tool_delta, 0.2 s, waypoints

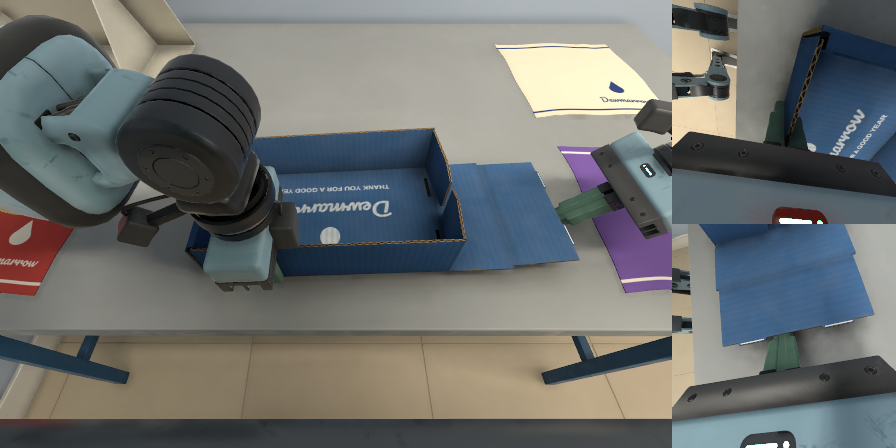R 292 345 238, -64 77 1, 0 0 100, 0. L -75 340 162, 7 100 0, -1 0 100, 2. Base. Head 0 56. Camera 364, 0 83 56, 100 0 0

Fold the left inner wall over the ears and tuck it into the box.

R500500500 L499500504500504500498 B500500500
